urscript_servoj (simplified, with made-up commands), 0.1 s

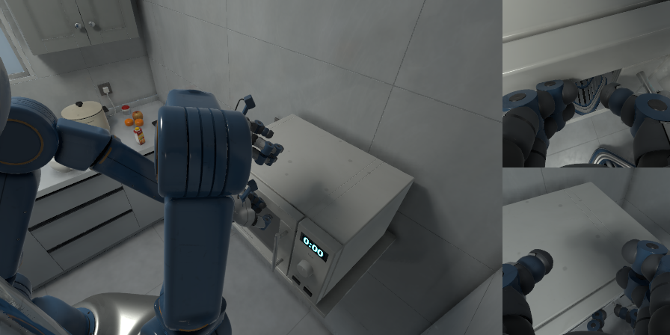R joints -51 13 -33 112 -74 90 -151, 416 -288 1489, 18 -88 -44, -98 -21 0, 59, tips 0 -42 116, 15 40 118, -15 41 118. L joints -50 41 3 118 9 -18 66, 354 -280 1304, 40 -72 -57, -87 -49 0, 21, tips 0 24 116, 8 -17 115, -15 -22 117. Torso joints 431. Camera -121 -284 1866, 76 5 -65, 8 -100 1
right: servoj([-0.8889, 0.2350, -0.5698, 1.9489, -1.2898, 1.5626, -2.6384])
right: rq_move(123)
right: set_thumb([0.000, -0.042, 0.116])
right: set_index([0.015, 0.040, 0.118])
right: set_middle([-0.015, 0.041, 0.118])
left: servoj([-0.8693, 0.7115, 0.0469, 2.0606, 0.1560, -0.3057, 1.1587])
left: rq_move(209)
left: set_thumb([0.000, 0.024, 0.116])
left: set_index([0.008, -0.017, 0.115])
left: set_middle([-0.015, -0.022, 0.117])
set_torso([0.431])

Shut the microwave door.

right: servoj([-0.8765, 0.2422, -0.5751, 1.9406, -1.2913, 1.5461, -2.6457])
right: rq_move(122)
left: servoj([-0.8557, 0.7337, 0.0532, 2.0167, 0.1418, -0.2860, 1.1557])
left: rq_move(175)
left: set_index([0.032, -0.047, 0.121])
